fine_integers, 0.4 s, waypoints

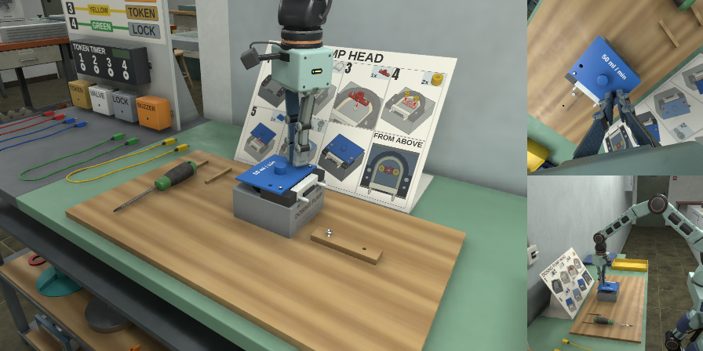R 605 -69 920, 1 0 -100, 49 87 0, 9. Base. Camera 65 -375 1191, 73 51 -45, 57 -82 0
60539,-6887,92035,7996,30298,-3,924,0,0,0

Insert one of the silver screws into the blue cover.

60959,-6580,91834,17110,26259,-11,0,-6,16,0
